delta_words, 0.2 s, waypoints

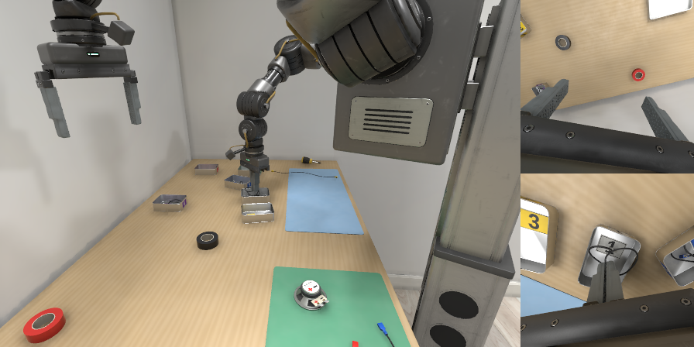R -28 386 859, 0 100 -1, -59 0 81, 1. L -273 78 456, 0 100 0, -58 0 -81, 110. Base. Camera 433, -1 36 93, 100 3 0

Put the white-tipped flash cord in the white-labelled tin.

R down 8 ccw 28 open 1 L down 1 B500500500
